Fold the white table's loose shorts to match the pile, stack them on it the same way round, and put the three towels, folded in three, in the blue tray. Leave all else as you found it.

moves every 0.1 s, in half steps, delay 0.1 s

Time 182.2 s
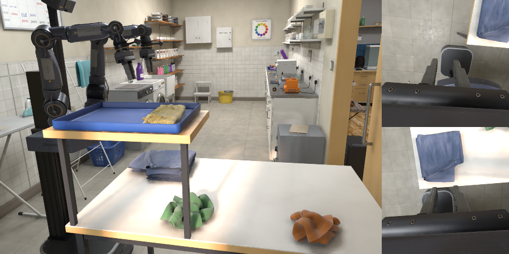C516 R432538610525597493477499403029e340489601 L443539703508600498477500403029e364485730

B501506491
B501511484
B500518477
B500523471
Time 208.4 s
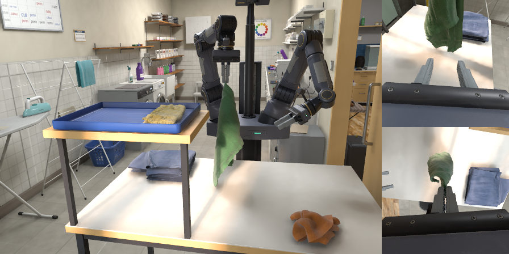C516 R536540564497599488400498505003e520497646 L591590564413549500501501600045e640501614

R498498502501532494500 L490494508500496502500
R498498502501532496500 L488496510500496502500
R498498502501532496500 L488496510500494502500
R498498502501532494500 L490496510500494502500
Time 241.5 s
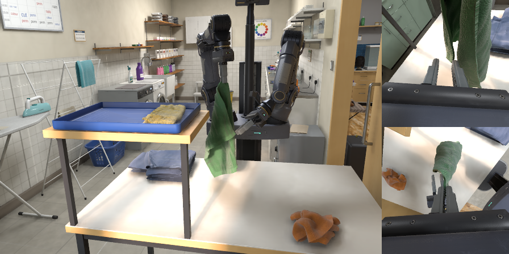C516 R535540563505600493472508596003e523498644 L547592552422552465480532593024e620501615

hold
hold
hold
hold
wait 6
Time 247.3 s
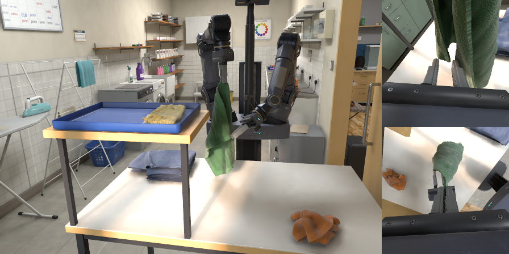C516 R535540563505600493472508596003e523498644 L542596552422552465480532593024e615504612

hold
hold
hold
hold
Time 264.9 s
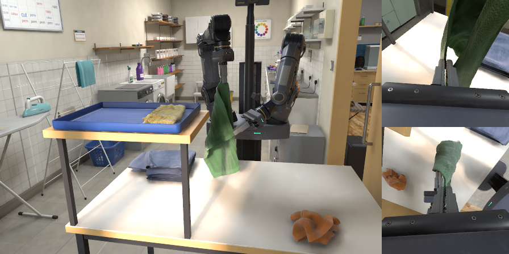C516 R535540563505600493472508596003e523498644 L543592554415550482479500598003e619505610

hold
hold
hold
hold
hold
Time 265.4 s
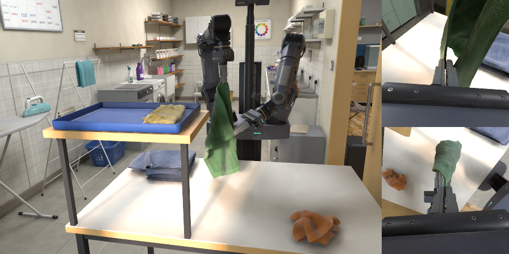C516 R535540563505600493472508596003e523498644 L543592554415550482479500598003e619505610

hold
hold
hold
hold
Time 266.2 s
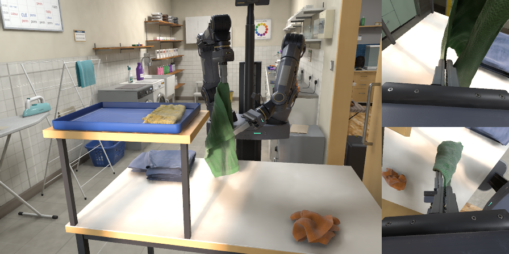C516 R535540563505600493472508596003e523498644 L543592554415550482479500598003e619505610

hold
hold
hold
hold
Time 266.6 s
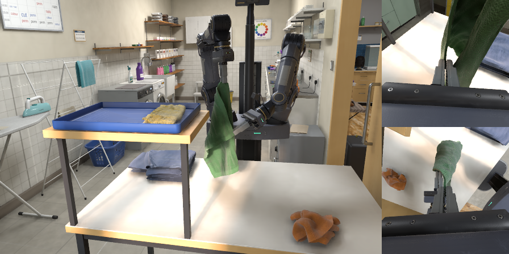C516 R535540563505600493472508596003e523498644 L543592554415550482479500598003e619505610

hold
hold
hold
hold
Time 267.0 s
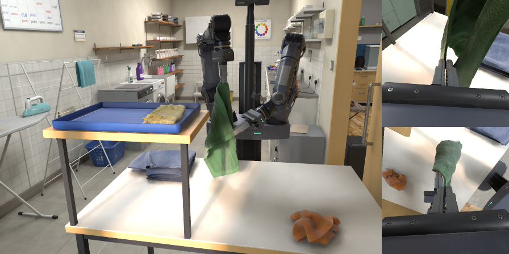C516 R535540563505600493472508596003e523498644 L543592554415550482479500598003e619505610

hold
hold
hold
hold
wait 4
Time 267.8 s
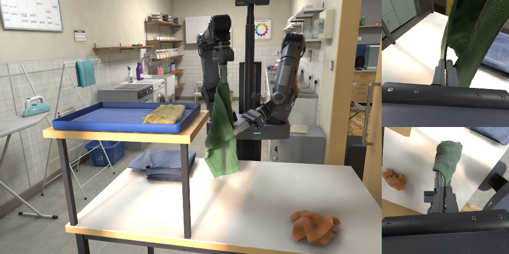C516 R535540563505600493472508596003e523498644 L543592554415550482479500598003e619505610

hold
hold
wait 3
R500500502500496500500 L504500501
R500500502500492502500 L506500499498500498500
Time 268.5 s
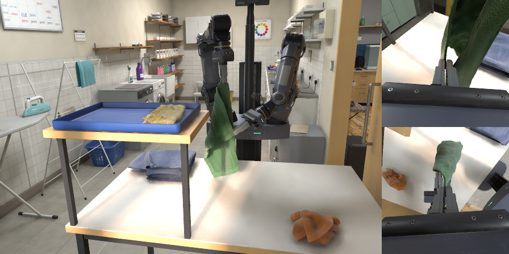C516 R535540563505600493472508596003e523498644 L543592554415550482479500598003e619505610

R498500500500486502500 L511498496499500494500
R498500500497482504500 L515496495500502492500
R496502499497476504500 L522496492498502491500
R498502498499470504500 L526496491496504489500
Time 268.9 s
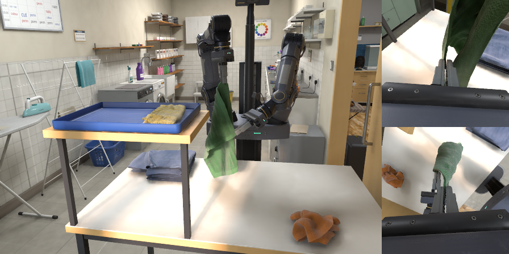C516 R534541562504600493463508593003e523498643 L545592553417553482480501598003e620504611

R497504495499468506500 L526494491496504487500
R497504495497466506500 L529494489497504485500
R496502497497464506500 L529492489497504485500
R494502497499464506500 L529490489497504485500
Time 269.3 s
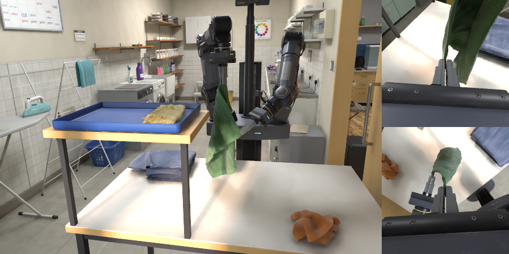C516 R533542561502600493443507582003e523499642 L551592550422560483483505598003e620502613

R494502497499464506500 L529488489495504485500
R494502497497464506500e489506494 L529488489495504485500
R496504497497462506500 L529486489497504485500
R496504497499464506500 L526486491497504485500
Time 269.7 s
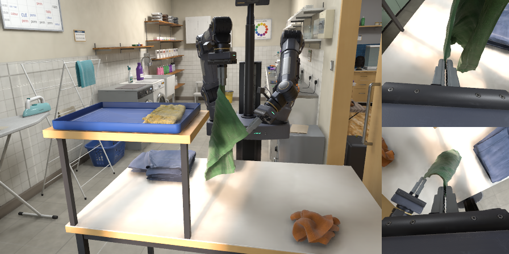C516 R532543560500600492423506563003e522500641 L557590547429568483487510599003e619500616

R497504495499464508500 L526486491497504485500
R497502495497464507500 L526482491496504487500e486494512
R496504497497464506500 L526482491497504485500
R494504497497464506500 L524480492495504485500
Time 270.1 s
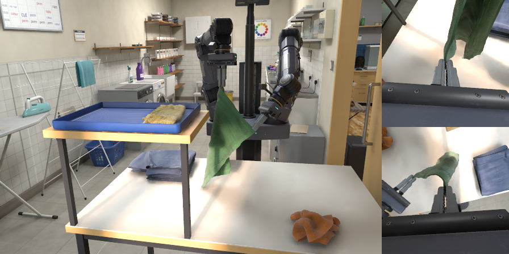C516 R532544558498599490408502540003e521500641 L563587545435575484491513599003e617499618

R494504497499464506500 L522480492495504485500
R497502495499462506500 L522478492496504487500
R497502495499462506500 L524480492497504485500
R496504497497464506500 L522478492497504485500
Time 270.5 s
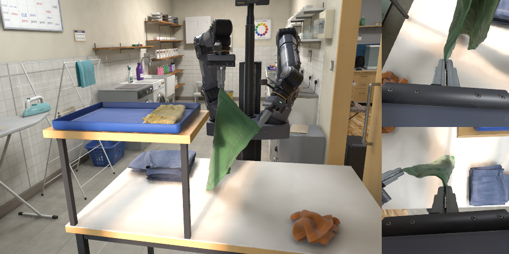C516 R531545557497599488401499514003e519501640 L567583543443581484495516599003e615498620

R496504497497464506500 L520476494497504485500
R494502497499464508500 L520474494495504485500
R495502495500464508500 L517474495495504485500
R497504495499466508500 L517474495497504485500
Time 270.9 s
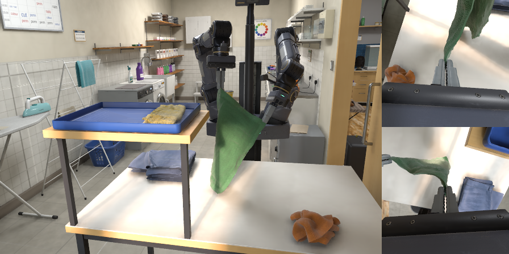C516 R530546556496599486401494487003e518501641 L572578541452586483500519598003e613497623

R496504497499466508500 L515474495497504485500
R496502497499464508500 L517472495497504485500
R494502497499464506500 L515472497496504487500
R496504497499464506500 L513472494496504487500
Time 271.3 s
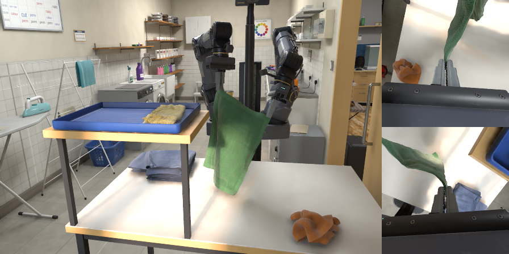C516 R529547554494598484408488462003e517501640 L575572539461591482505521598003e612496624

R496504497499464508500 L513470496497504485500
R497502495500464508500 L511470498497504485500
R495502495500464508500 L511468498495504485500e481504505
R495504495499464508500 L509470496495504485500e479506502
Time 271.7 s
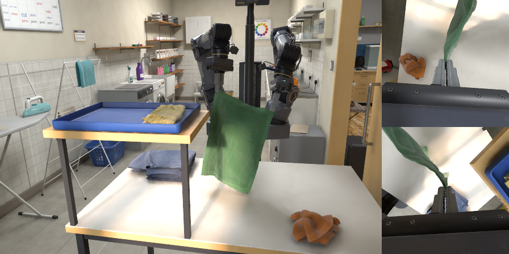C516 R528548553494598482422484439003e516502640 L578566538470594481510523597003e610496625

R496504497499464508500 L507468497497504485500e484506501
R496502497499464508500 L506468499497504485500e486504499
R496502497499466508500 L506468499496504487500e486504499
R496504497499466508500 L504468499496504487500
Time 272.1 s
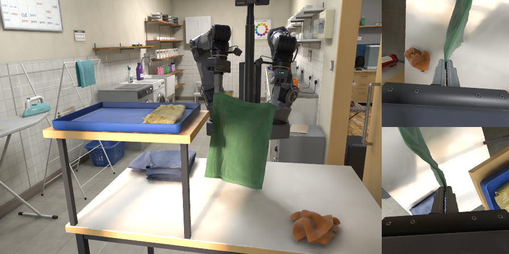C516 R527549552493598479442479421003e515502640 L580560537480596479515524596003e606497627

R496504497501468506500 L504470499496504487500
R496502497501468506500 L502472500496504487500
R496502497499474506500 L502474500498502489500
R498502498499478504500 L500478502498502491500
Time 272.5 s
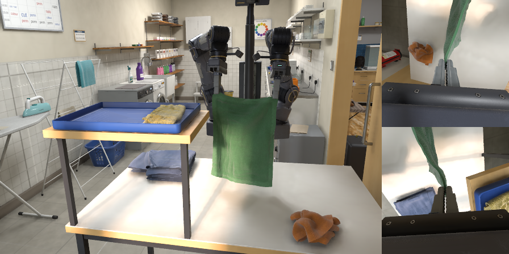C516 R526550550494597478464477410003e513503640 L580554536489597477520524595003e604498627

R500500500500484502500 L502486502497502493500
R500500500500490502500 L500490502499502496500
L502494502
R502498502500498500500
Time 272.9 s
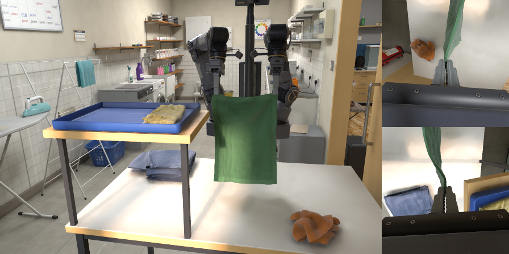C516 R525550550494597476476476406003e512503640 L580550536494597476523524594003e603498627

hold
hold
hold
hold
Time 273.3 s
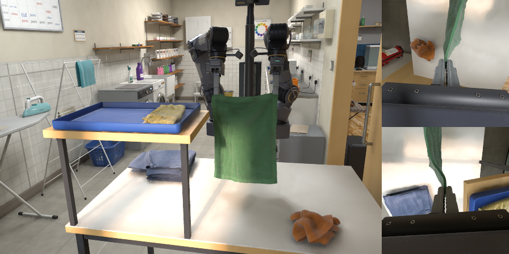C516 R525550550494597477477476406003e512503640 L580550536494597477523524594003e603498627

R502498502
hold
hold
hold
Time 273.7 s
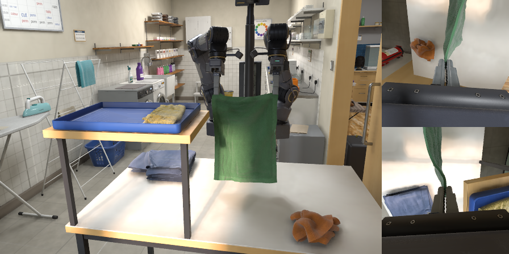C516 R525550550494597477477476406003e512503640 L580550536494597477523524594003e603498627

hold
hold
hold
hold
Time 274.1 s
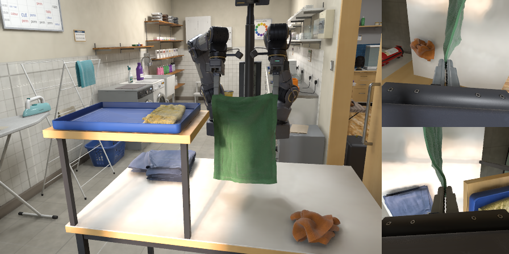C516 R525550550494597477477476406003e512503640 L580550536494597477523524594003e603498627

hold
hold
hold
hold
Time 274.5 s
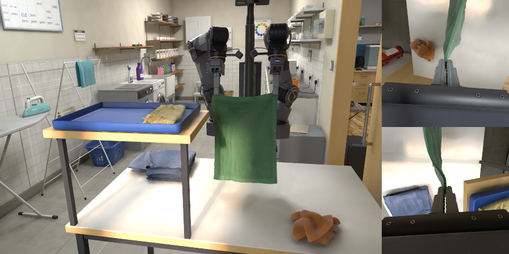C516 R525550550494597477477476406003e512503640 L580550536494597477523524594003e603498627

hold
hold
hold
hold
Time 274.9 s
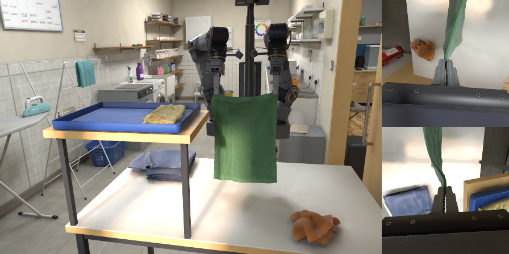C516 R525550550494597477477476406003e512503640 L580550536494597477523524594003e603498627

hold
hold
hold
hold
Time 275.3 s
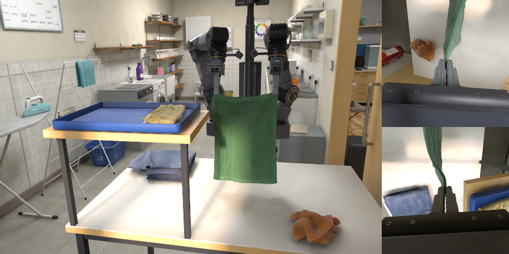C516 R525550550494597477477476406003e512503640 L580550536494597477523524594003e603498627

hold
R503500494498500502500 L501500494498500500500
R505504487 L503504486
R505508474496500501500 L507508475496500501500
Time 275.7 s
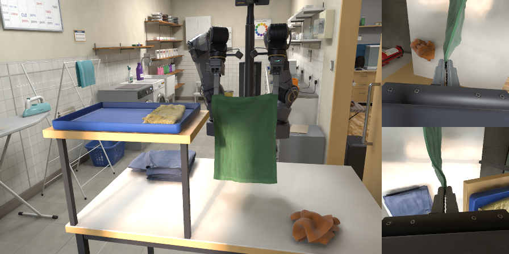C516 R525550549494597476477475406003e512503639 L580550536494597476523525594003e602498626

R506514467494500501500 L508512467493500503500
R507524473493500503500 L510524471494500501500
R509534485 L509534483494500501500
R508540510 L510540510
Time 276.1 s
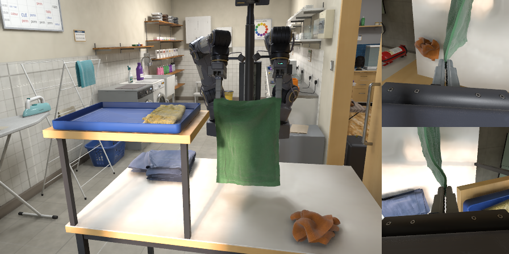C516 R527554543493596473477472407003e514506635 L582554529493596473522528593003e602501623

R508540532 L510538532500500500500
R510536547 L510536545e498484530
R511536547 L512534545e500484531
R512536545502498498500 L512536545e505486529
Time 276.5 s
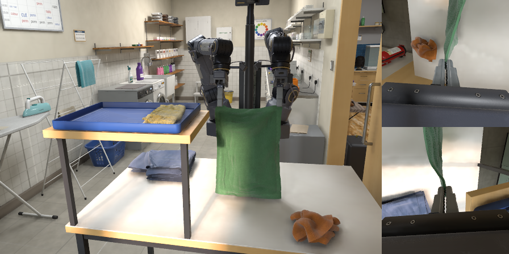C516 R529562547493596472477471407003e512503640 L584562534493596472522529593003e603498627

R512536543 L512538543502502498500e506488523
R512538545502500498500 L512540545504502499500e504490521
R510538543504500499500 L512538543504500499500
R510540543 L513540541
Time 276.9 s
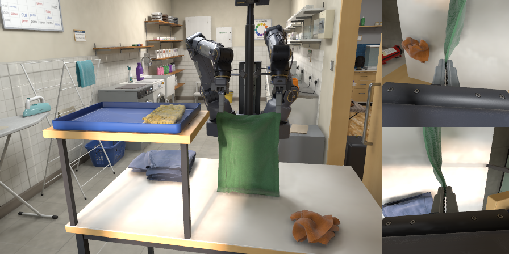C516 R531571557494596473477472407003e509500645 L586571543493596474523527593003e604495633

R511542539504500499500 L511542539502500498500
R511542541 L511542541504500499500
R511542541504500499500 L511542541
R511542541504500499500 L511542541504500501500
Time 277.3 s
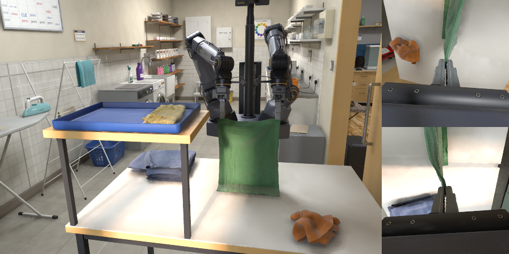C516 R533580565494597476477475406003e508499648 L588580551494597476523525594003e605493637

R511542539504500499500 L509540540504500499500
R511542539504500501500 L511542539504500499500
R509542538504500501500 L511542539504500499500e493500503
R511540539504500499500 L511542539504500499500e491502502
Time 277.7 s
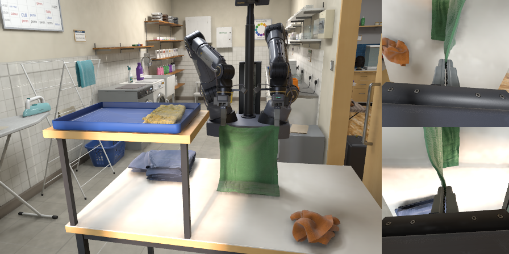C516 R535590573495598479476478405003e508498650 L590589559495598479523522595003e606492639

R511540541507500497500 L509542540504500499500e494502499
R511542541507498497500 L511542541506500499500e497502495
R511542539506498499500 L511542541507500497500
R509542538506500499500 L511542539507502497500
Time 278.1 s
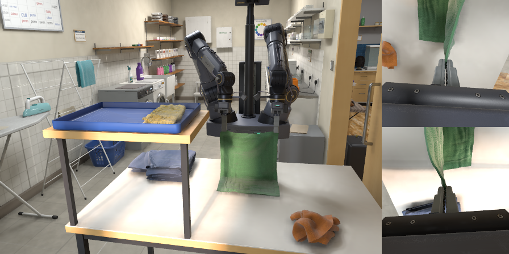C516 R537599581496598483477482404003e508498649 L592599568495598482523518596003e605492639

R511544541506500499500 L511542541506502499500
R511542541506500499500 L511542539506500499500
R511542541506500499500 L511542539506500499500
R511542539507500497500e497512485 L511542539506500499500
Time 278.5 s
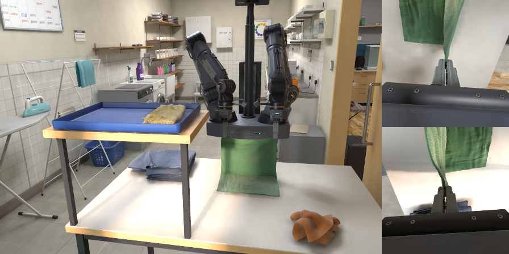C516 R539608589496599487477487404003e509499647 L594608576497599487524514596003e604493637

R511542539507500497500e497512483 L511542541506500499500
R510536534504500499500e503510482 L509536536505500497500
R508532532504500499500 L508532532504500499500
R508524524 L506524523504500499500
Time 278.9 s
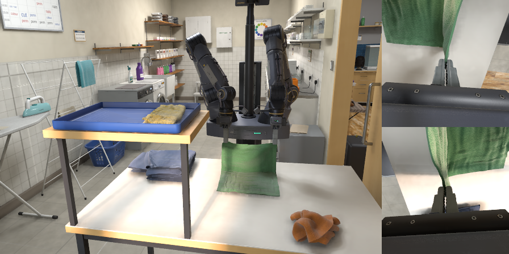C516 R541617597498600491476491403003e509501644 L596617583498600491524509597003e603495634

R505516517 L505516515
R502506509502500500500 L502506509
hold
hold
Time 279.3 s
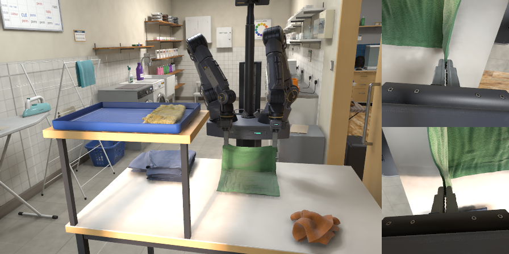C516 R542621600498600493476493403003e510502642 L597621587499600493524507597003e603496632

hold
hold
R500500502 L500500500
R499504496502500498500 L499504496504500501500
R496510489506500499500 L498508487506500499500
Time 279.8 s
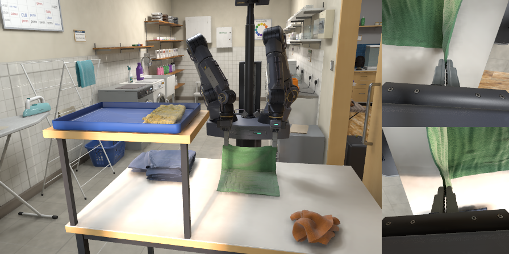C516 R541621600498600493476493403003e510502642 L597621587498600493524507597003e602496632

R494516480511500498500 L496514477511500498500
R493518474511500496500 L493516470513500496500e473532462
R493522472513500496500 L492520468515500497500
R491524472515500497500 L492522468513500496500
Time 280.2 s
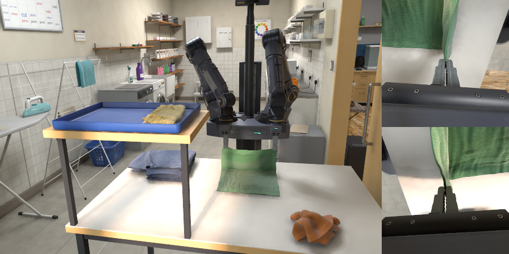C516 R540624596500600500476500403003e508507637 L596624582500600500524500597003e600500626

R493524472513500496500 L494522468513500496500
R493524474513500496500 L494522468513500496500
R493526474513500496500 L493526470515500497500
R493526474513500496500 L493526472513500496500
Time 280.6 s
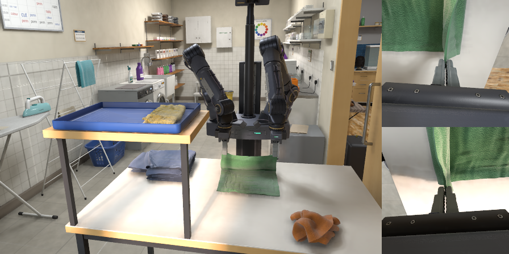C516 R539630590502599510476510403003e506516629 L594629575503599510524489597003e595508617

R493526474513500496500 L493528472513500496500
R494528477513500496500 L493528472513500498500
R494530478513500496500 L495530475513500498500
R496530479513500498500 L496530477513500496500
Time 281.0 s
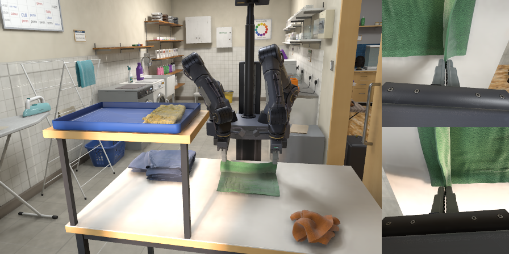C516 R537636584505598520477521405003e504525622 L593635568505598520523479595003e593518608

R494530480513500498500 L496534479513500496500e487562463
R494532480513500496500 L496534479513500496500
R495534485513500496500 L495536481513500496500
R498534487511500498500 L497536485511500498500
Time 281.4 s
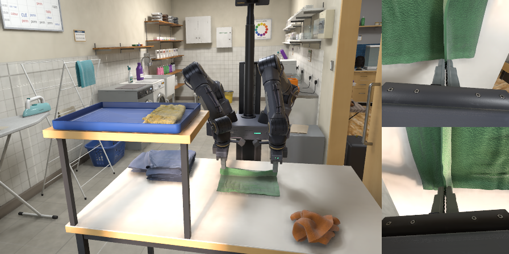C516 R536643579507595530477530407003e505536616 L592642563508595530523469592003e591530600

R500528492508500500500 L500530492506500499500
R498520498504500499500 L499520496504500499500
R500510502502500498500 L498510500
hold
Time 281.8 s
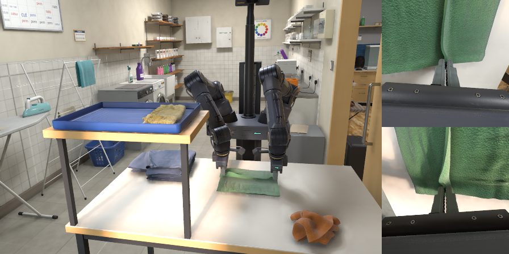C516 R535649577508593536478537410003e506545612 L591649560509593536522463590003e591539595

hold
hold
R503488507496500501500 L502488509498500502500
R504476513491500502500 L503476515493500503500
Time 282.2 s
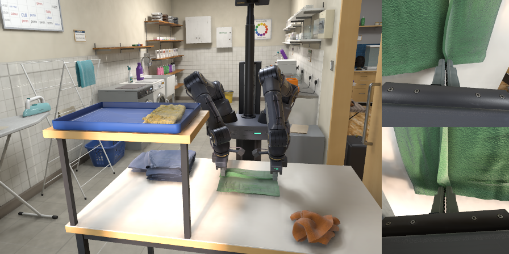C516 R535649577509593536478537410003e506545612 L591649561509593536522463590003e591539595

R506464520487500504500 L504464521489500504500
R507458526485500503500 L505458525485500503500
R509454528485500503500 L507456526485500503500e499442538
R509454528485500505500 L507456528485500503500
